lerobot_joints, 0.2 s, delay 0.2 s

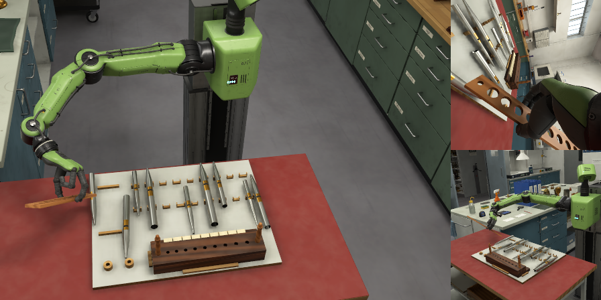R joints -24 99 55 61 37, 497 -611 1058, 71 -12 -70, 37 91 21, 37, tips 15 20 124, 24 72 125, 6 72 125, -10 37 63. Torso joints 660. Base. Camera 1517 -516 2167, -69 24 -68, 28 96 6
{"j1.pos": -23.8, "j2.pos": 99.4, "j3.pos": 55.4, "j4.pos": 61.4, "j5.pos": 37.5, "grip.pos": 39, "thumb_x.pos": 15.1, "thumb_y.pos": 20.4, "thumb_z.pos": 124.3, "index_x.pos": 23.6, "index_y.pos": 72.3, "index_z.pos": 125.2, "middle_x.pos": 6.5, "middle_y.pos": 72.4, "middle_z.pos": 125.1, "ring_x.pos": -9.8, "ring_y.pos": 36.8, "ring_z.pos": 63.2, "t1.pos": 659.5, "forward.pos": 0.0, "left.pos": 0.0, "turn_left.pos": 0.0}

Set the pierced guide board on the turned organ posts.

{"j1.pos": -12.5, "j2.pos": 90.4, "j3.pos": 60.9, "j4.pos": 45.3, "j5.pos": 34.2, "grip.pos": 23, "thumb_x.pos": 16.0, "thumb_y.pos": 39.2, "thumb_z.pos": 120.2, "index_x.pos": 22.7, "index_y.pos": 63.3, "index_z.pos": 124.2, "middle_x.pos": 5.7, "middle_y.pos": 64.5, "middle_z.pos": 123.1, "ring_x.pos": -9.8, "ring_y.pos": 37.1, "ring_z.pos": 62.7, "t1.pos": 659.5, "forward.pos": 0.0, "left.pos": 0.0, "turn_left.pos": 0.0}
